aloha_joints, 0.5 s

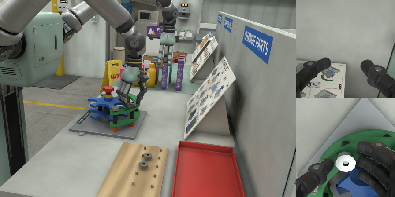R joints 137 4 -136 105 -38 36 -36, 500 -33 119, 0 0 -100, -71 -70 0, 32, tips 0 -26 145, 23 24 147, 0 24 147, -23 24 147. L joints 136 32 -139 83 -75 40 39, 588 327 214, 0 -1 -100, 0 100 -1, 41, tips 0 30 145, 23 -102 129, 0 -28 146, -23 -100 131. Torso joints 672. Base. Camera 704 -1021 495, -13 93 -34, 98 16 6
[2.382, 0.567, -2.427, 1.442, -1.316, 0.702, 0.677, 0.32, 0.000, 0.030, 0.145, 0.023, -0.102, 0.129, 0.000, -0.028, 0.146, -0.023, -0.100, 0.131, 2.391, 0.066, -2.378, 1.834, -0.672, 0.624, -0.636, 0.25, 0.000, -0.026, 0.145, 0.023, 0.024, 0.147, 0.000, 0.024, 0.147, -0.023, 0.024, 0.147, 0.672, 0.000, 0.000, 0.000]

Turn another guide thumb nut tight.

[2.381, 0.567, -2.428, 1.442, -1.315, 0.701, 0.677, 0.33, 0.000, 0.030, 0.145, 0.023, -0.102, 0.130, 0.000, -0.028, 0.146, -0.023, -0.104, 0.128, 2.400, 0.056, -2.393, 1.833, -0.649, 0.635, -1.741, 0.08, 0.000, -0.019, 0.145, 0.023, 0.019, 0.147, 0.000, 0.018, 0.147, -0.023, 0.019, 0.147, 0.673, 0.000, 0.000, 0.000]
